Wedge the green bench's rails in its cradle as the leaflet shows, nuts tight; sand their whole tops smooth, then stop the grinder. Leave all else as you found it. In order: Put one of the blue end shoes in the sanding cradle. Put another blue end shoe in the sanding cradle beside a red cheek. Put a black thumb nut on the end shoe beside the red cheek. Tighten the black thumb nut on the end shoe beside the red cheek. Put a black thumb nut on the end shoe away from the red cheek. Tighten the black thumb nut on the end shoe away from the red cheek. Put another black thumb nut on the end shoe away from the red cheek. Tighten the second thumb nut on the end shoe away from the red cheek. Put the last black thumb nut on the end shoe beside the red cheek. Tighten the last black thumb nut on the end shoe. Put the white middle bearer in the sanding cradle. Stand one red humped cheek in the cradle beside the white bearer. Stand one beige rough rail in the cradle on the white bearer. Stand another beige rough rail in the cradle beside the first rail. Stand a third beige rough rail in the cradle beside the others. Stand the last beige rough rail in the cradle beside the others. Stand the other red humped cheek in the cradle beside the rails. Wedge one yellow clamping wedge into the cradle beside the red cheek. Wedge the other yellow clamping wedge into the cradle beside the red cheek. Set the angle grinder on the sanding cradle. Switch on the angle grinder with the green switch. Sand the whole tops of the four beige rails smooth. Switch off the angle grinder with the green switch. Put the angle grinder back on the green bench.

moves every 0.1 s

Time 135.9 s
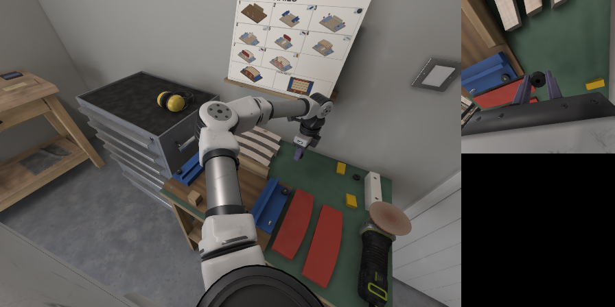C545 R569631379500600500568500574029e489560335 E522545

hold
hold
hold
hold
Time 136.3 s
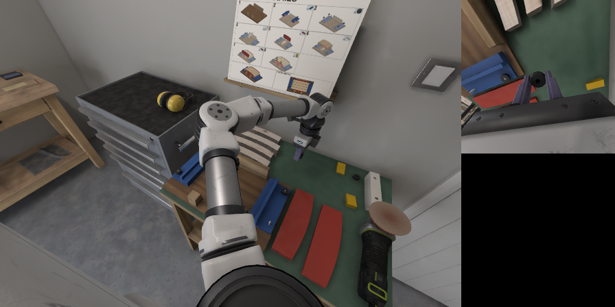C545 R569631379500600500568500574029e490560335 E522545

R497486501500498500500
R492474502500494500500
R482479505500489500500
R473492508500484500500
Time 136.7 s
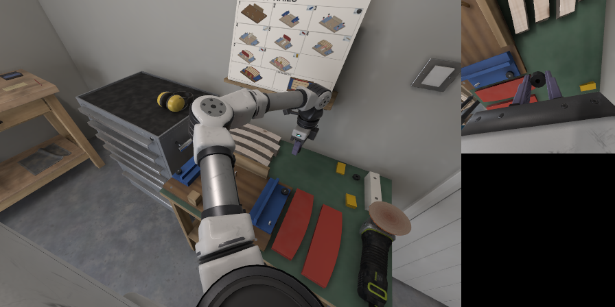C544 R563624381500600500558500581029e487556334 E522545

R469499509500481500500
R468500510500481500500
R468500509500481500500
R469500509500481500500
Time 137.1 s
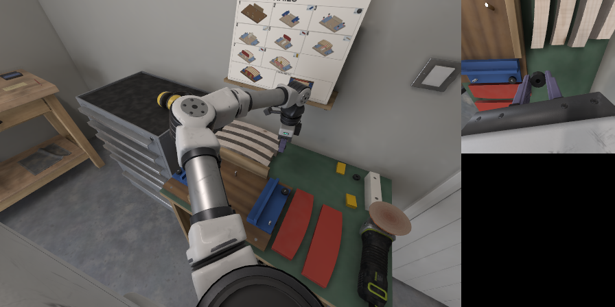C545 R549624385501600500533500595029e478555331 E522545

R469500510500482500500
R469500510500482500500
R469500509500481500500
R469500509500481500500
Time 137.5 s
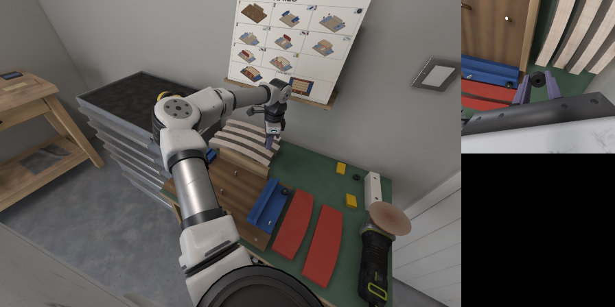C545 R536624389501600500505500600029e470554328 E522545

R468500509500481500500
R468500509500481500500
R469500509500482501500
R469500510500482501500
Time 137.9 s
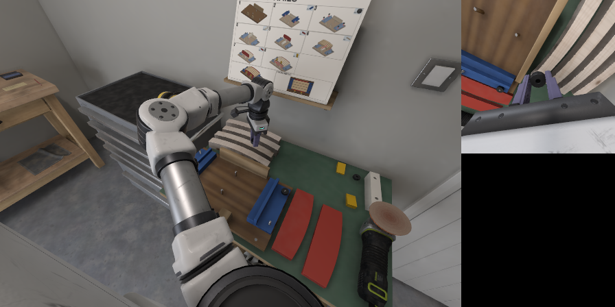C545 R523624393500600500477500597029e464553325 E522545

R469500510500481500500
R468500509500481500500
R469500509500481500500
R468500509500481500500
